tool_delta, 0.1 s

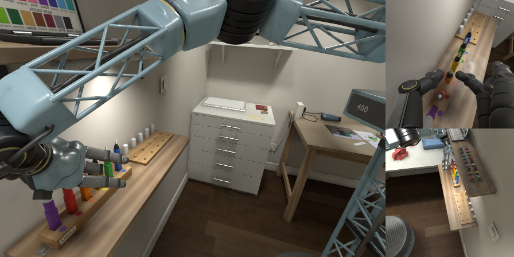R -261 325 405, -5 71 70, 99 -5 11, 25, tips 0 -25 176, 30 103 173, 0 23 178, -30 99 174. Base. Camera 443, 3 41 91, 100 -7 0

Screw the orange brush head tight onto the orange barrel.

R501500500501500500501t500499500i500514491m500500500r500518490 B500500500
